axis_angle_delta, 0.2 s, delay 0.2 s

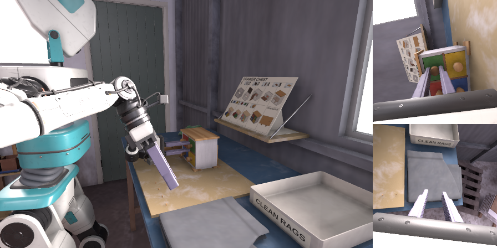R 451 -362 182, 45 -14 -88, 1 -99 15, 40. L 566 90 118, 98 20 0, -1 3 -100, 25. Base. Camera 411 -871 448, 15 96 -22, 99 -16 0

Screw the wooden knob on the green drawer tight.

right position: 0.0 0.0 0.0
left position: 0.0 0.0 0.0; rotation: 0.98 0.20 0.00 22.2; gripper: 4.0
base: 0.0 0.0 0.0
